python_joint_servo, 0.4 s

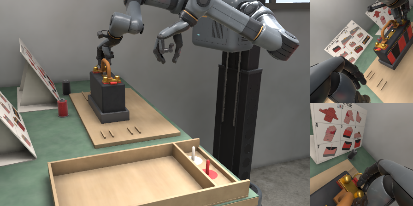R joints 101 36 -103 82 93 -100 151, 625 -137 193, -2 0 -100, -1 -100 0, 24, tips 17 27 123, 26 69 125, 6 67 124, -13 40 63. L joints 37 63 -14 109 76 -82 3, 599 266 288, -1 1 -100, -82 57 1, 22, tips 17 -27 124, 25 -66 125, 6 -66 125, -13 -41 66. Torso joints 701. Base. Camera 1334 1164 519, -57 -76 -32, -80 60 1
right.servo_j([1.763, 0.630, -1.802, 1.433, 1.622, -1.747, 2.634])
right.gripper.move(0.024)
right.move_thumb(0.017, 0.027, 0.123)
right.move_index(0.026, 0.069, 0.125)
right.move_middle(0.006, 0.067, 0.124)
right.move_ring(-0.013, 0.040, 0.063)
left.servo_j([0.654, 1.095, -0.243, 1.902, 1.326, -1.423, 0.061])
left.gripper.move(0.022)
left.move_thumb(0.017, -0.027, 0.124)
left.move_index(0.025, -0.066, 0.125)
left.move_middle(0.006, -0.066, 0.125)
left.move_ring(-0.013, -0.041, 0.066)
torso.move(0.701)
base.move(0.000, 0.000, 0.000)

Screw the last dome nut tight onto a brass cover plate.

right.servo_j([1.840, 0.826, -1.792, 1.604, 1.522, -1.707, 2.406])
right.gripper.move(0.051)
right.move_thumb(0.017, 0.013, 0.124)
right.move_index(0.027, 0.081, 0.124)
right.move_middle(0.006, 0.081, 0.124)
right.move_ring(-0.013, 0.041, 0.066)
left.servo_j([0.655, 1.096, -0.244, 1.905, 1.324, -1.424, 0.064])
left.gripper.move(0.023)
left.move_thumb(0.016, -0.028, 0.124)
left.move_index(0.025, -0.066, 0.124)
left.move_middle(0.006, -0.067, 0.125)
left.move_ring(-0.013, -0.040, 0.066)
